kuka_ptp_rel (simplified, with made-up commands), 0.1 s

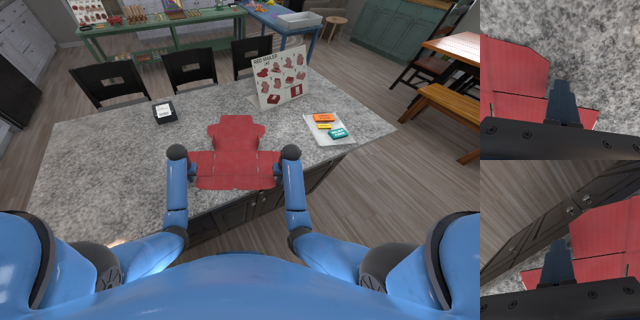R joints -2 11 103 0 -113 2, 491 -200 1030, 2 1 -100, 0 100 1, 0. L joints 5 11 103 0 -113 -5, 491 250 1030, 2 0 -100, 0 100 0, 0. Torso joints 843. Base. Head 0 55. Camera 101 0 1758, 57 0 -82, 0 -100 0

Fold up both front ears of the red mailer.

R: PTP_REL {A1 0.00, A2 0.01, A3 -0.51, A4 0.01, A5 0.29, A6 0.00}
R: GRIP(0.4)
L: PTP_REL {A1 -0.07, A2 -0.08, A3 -0.41, A4 -0.02, A5 0.27, A6 0.06}
